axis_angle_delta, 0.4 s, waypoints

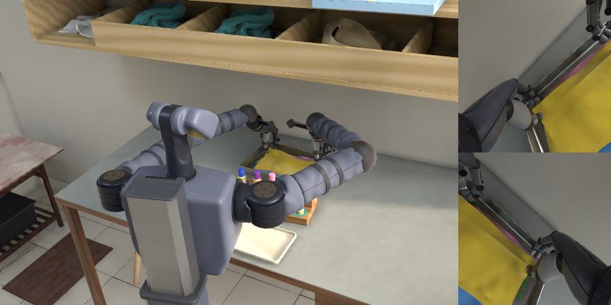R 655 -290 52, -10 3 -99, 98 -18 -11, 20, tips 15 29 124, 24 65 125, 6 64 125, -10 40 66, -21 39 59. L 729 -85 41, -2 1 -100, -89 46 2, 20, tips 15 -29 124, 23 -65 125, 6 -65 125, -10 -41 66, -22 -39 60. Base. Camera -1021 -513 1128, 81 28 -52, 27 -96 -10

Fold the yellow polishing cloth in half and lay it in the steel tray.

right position: -0.1 0.1 3.4; rotation: -0.38 -0.92 -0.02 1.9; gripper: 2.0; thumb: 0.0 0.0 0.0; index: 0.0 0.0 0.0; middle: 0.0 0.1 0.0; ring: 0.0 0.0 0.0; little: 0.0 0.0 -0.1
left position: -0.2 0.1 3.5; rotation: -0.45 -0.89 0.04 2.0; gripper: 2.0; thumb: 0.0 0.0 0.0; index: 0.0 0.0 0.0; middle: 0.0 -0.1 0.0; ring: 0.0 0.0 0.0; little: 0.0 0.0 0.0
base: 0.0 0.0 0.0
